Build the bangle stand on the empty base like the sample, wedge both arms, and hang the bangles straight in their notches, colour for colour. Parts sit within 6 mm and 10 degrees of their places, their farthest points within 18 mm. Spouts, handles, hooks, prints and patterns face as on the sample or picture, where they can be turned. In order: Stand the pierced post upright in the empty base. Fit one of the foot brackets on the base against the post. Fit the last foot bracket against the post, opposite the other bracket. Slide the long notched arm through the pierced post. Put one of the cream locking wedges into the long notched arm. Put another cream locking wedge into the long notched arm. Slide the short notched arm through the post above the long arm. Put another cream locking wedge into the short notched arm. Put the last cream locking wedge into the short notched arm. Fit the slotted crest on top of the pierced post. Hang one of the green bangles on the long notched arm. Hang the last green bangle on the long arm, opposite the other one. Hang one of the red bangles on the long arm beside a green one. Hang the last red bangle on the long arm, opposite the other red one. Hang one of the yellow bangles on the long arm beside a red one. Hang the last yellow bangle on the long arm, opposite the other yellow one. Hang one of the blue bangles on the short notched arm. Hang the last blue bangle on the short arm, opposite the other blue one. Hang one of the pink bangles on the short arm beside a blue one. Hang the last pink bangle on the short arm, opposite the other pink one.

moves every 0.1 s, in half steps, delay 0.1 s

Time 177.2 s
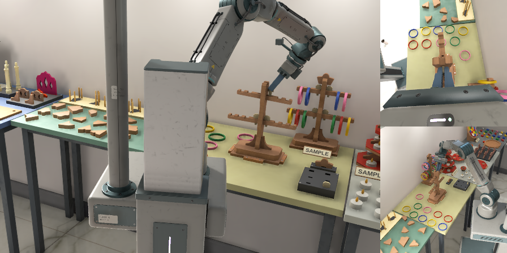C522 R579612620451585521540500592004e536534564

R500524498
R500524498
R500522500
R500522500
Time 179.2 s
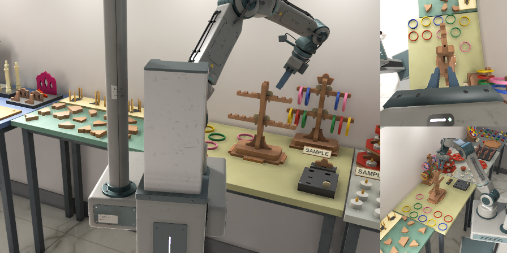C522 R586607613462591517540500591019e535532562

R544550413490500477500
R540558417490500477500
R538562416489500479500
R534562418489500479500
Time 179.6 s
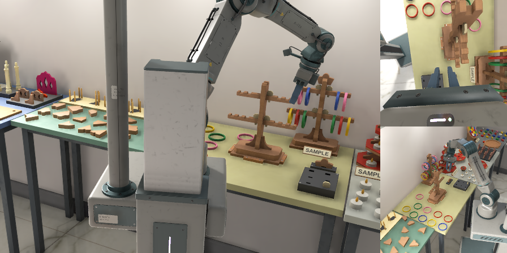C522 R596618595478597510541500591019e533529558

R534564418491500481500
R534566420491500481500
R536566420491500481500
R536566422491500479500
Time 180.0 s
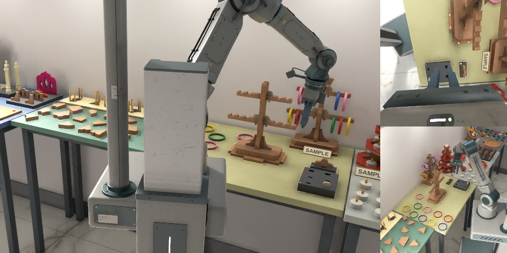C522 R603632578491600504541500591019e535528556

R538566420491500479500
R537566422489500479500
R537568424489500479500
R535570430489500479500
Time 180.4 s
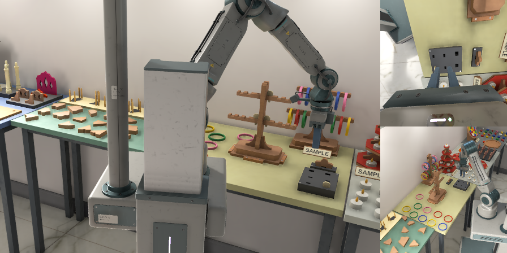C522 R611646562506600497541500591019e539531557

R535572436489500479500
R530570448490500477500
R520556465491500481500
R509538483495500486500
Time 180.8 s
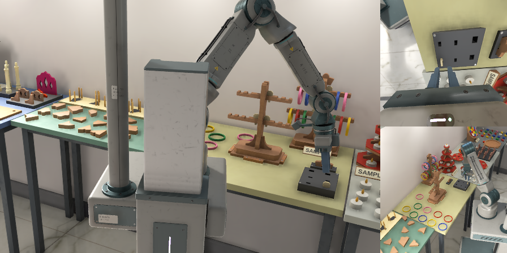C522 R618661549521597490541500591019e547537558

R504520494
hold
hold
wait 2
R500512502
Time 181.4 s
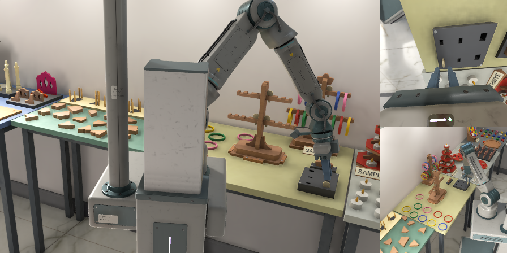C522 R619665548525596489540500591019e550539559

R500522502
R500528500
R500526500498500498500
R498522500
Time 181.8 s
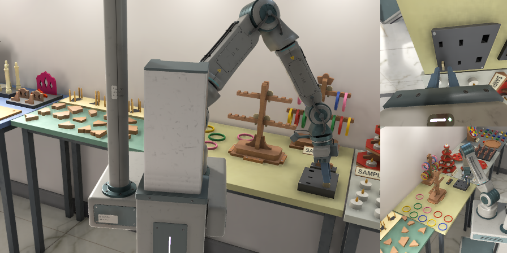C522 R619668548525596489540500591019e552542560

R498516502500500500500
hold
hold
R500500500
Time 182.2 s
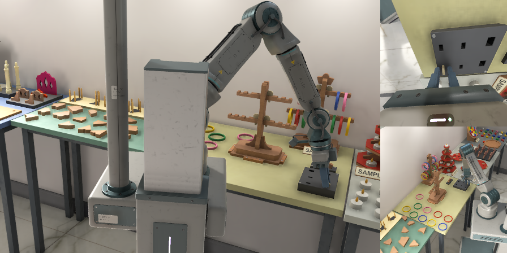C522 R619672548526596489540500591019e554544561

R500500500500500500481
hold
hold
hold
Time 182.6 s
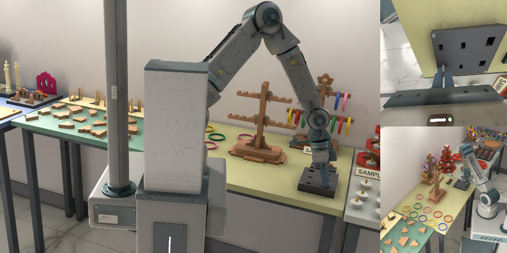C522 R619672548526596489540500591004e554544561

R500492500
R500476500
R498456502
R498440502
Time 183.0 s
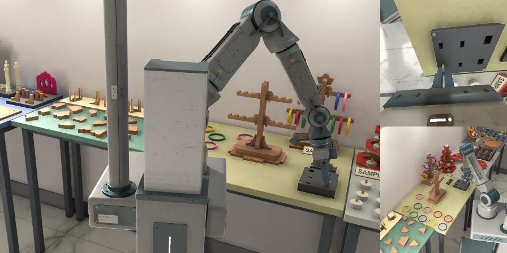C522 R619669548526596489540500591004e552542560

R487432513
R468428534
R448432553502500502500
R436440562
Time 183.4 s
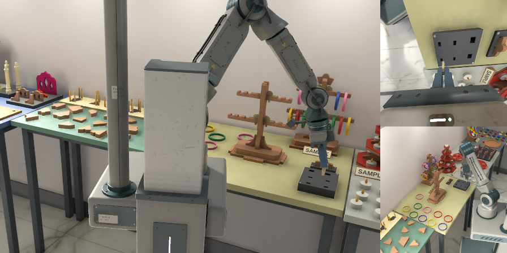C522 R614654553526596489540500591004e541535561

R431448563
R429450565
R429450565
R429450563
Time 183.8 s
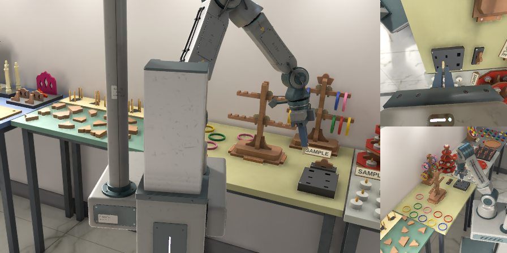C522 R600643567525596490540499591004e523528563

R429450565
R429450565
R431450565
R435448568
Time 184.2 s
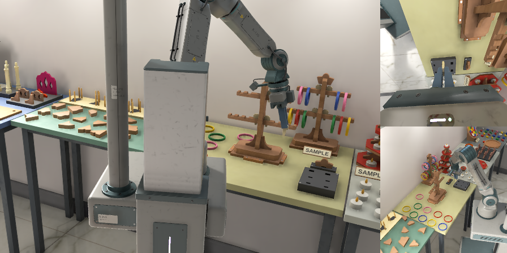C522 R584632580525596490541499591004e506523562

R437446570e443492488
R439446572
R445446574
R451446577
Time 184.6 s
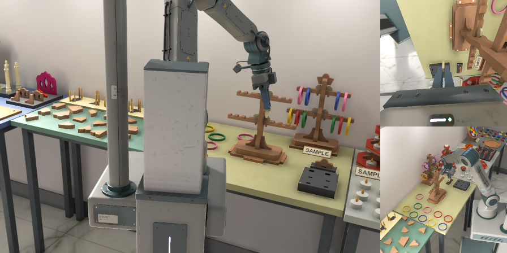C522 R571620595525596490541499591004e493521559

R458448581
R466448588
R482454591
R504466588
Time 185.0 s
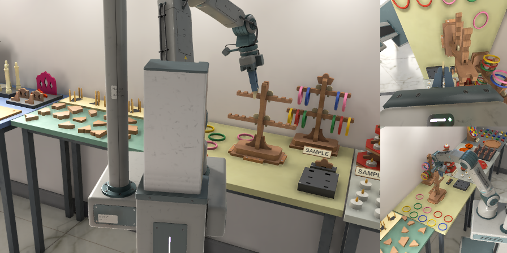C522 R562609613525596489541499591004e488523561

R519482570500500498500
R531498542498500498500
R527504518
hold
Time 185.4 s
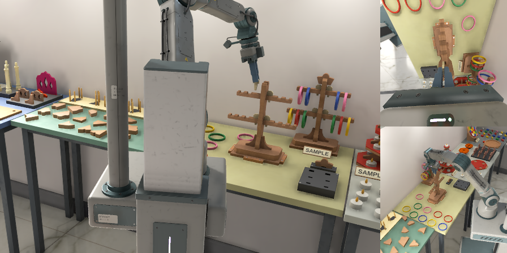C522 R566606625526596488541500591004e490529571

hold
hold
hold
R506504496
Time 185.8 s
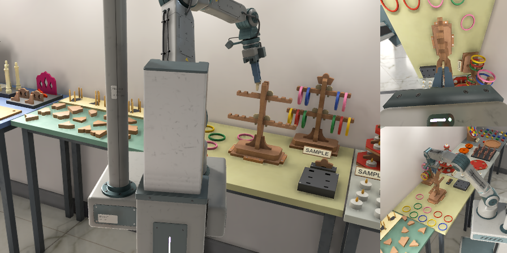C522 R567606625526596489541500591004e491530572

R511506493
R510510495
R504510498
hold
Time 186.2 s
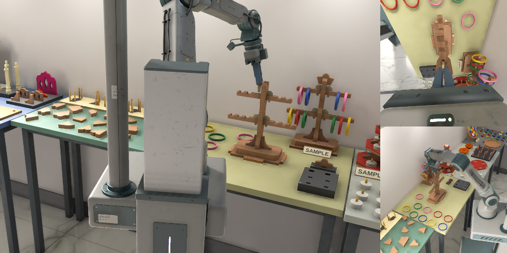C522 R569608625526596488541500591004e492530573

R500502500
hold
hold
R502504498
R502508498502498500500
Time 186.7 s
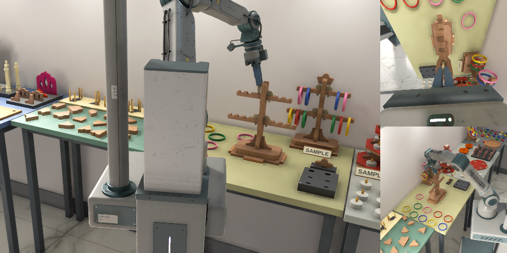C522 R569608625526596488541500591004e492530573

R500510500500498498500
R498512500498500496500
R498514500498500494500
R500516500498500494500
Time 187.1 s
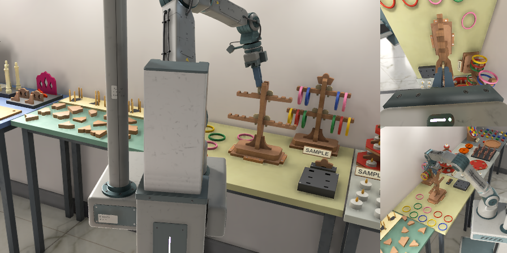C522 R569610624527596489540499592004e491531573

R500518500
R500522500
R502524500
R502522500
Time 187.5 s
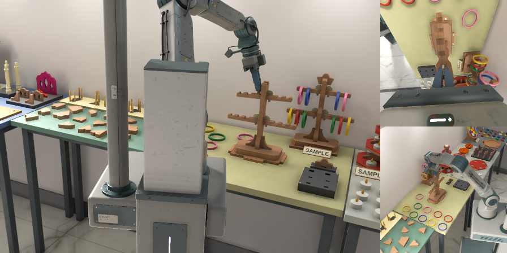C522 R569614625530595488540499592004e490532575

R500522500
R500520500
R500522500
hold
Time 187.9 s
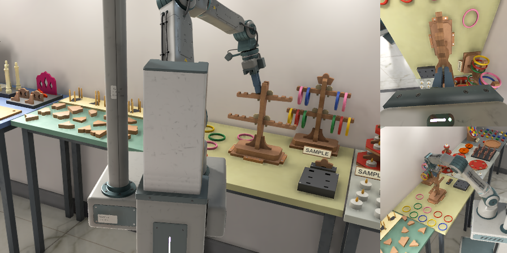C522 R569616624531594488540498592004e490533576

hold
R500514500500500506500
R500508500501500508500
R502502500503500510500
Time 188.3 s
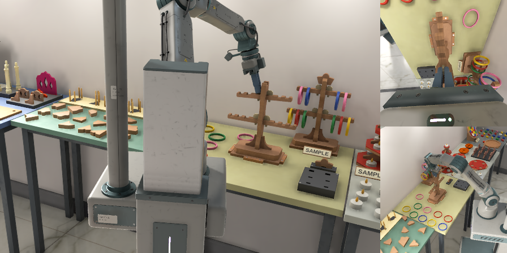C522 R569616624530595488540499592004e490533576

R502498500503500508515
R500498500
hold
hold
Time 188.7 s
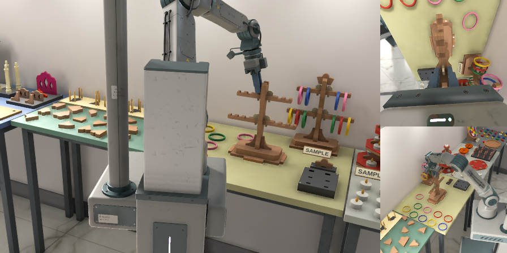C522 R569616624526596489540499592019e492532575

R500496502
R496480504
R492460503
R492438503504500502500
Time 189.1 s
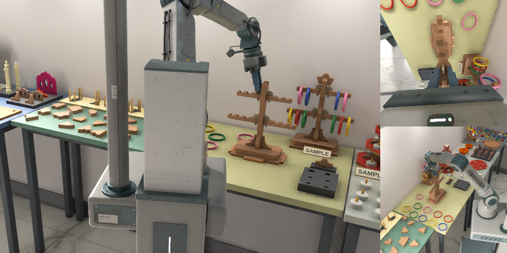C522 R568613625526596490540499592019e492531574

R502428500508500505508
R537438487509500509500
R570460469509500509500
R591492458507500509500e556500500
